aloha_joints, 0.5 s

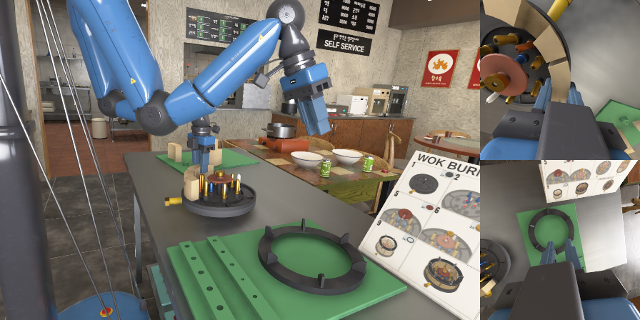R joints 32 20 115 0 -111 -32, 505 -478 1144, 34 -21 -91, -4 -98 21, 22. L joints -35 8 92 0 -100 -124, 416 -15 921, 0 0 -100, -36 93 0, 31. Torso joints 813. Base. Camera 91 -918 1226, 45 85 -27, 89 -45 7
[-0.605, 0.141, 1.612, -0.004, -1.750, -2.169, 0.33, 0.552, 0.350, 2.012, -0.002, -1.943, -0.553, 0.23, 0.813, 0.000, 0.000, 0.000]

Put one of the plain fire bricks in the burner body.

[-0.599, 0.140, 1.595, 0.004, -1.729, -2.174, 0.49, 0.552, 0.351, 2.010, -0.003, -1.943, -0.553, 0.24, 0.813, 0.000, 0.000, 0.000]
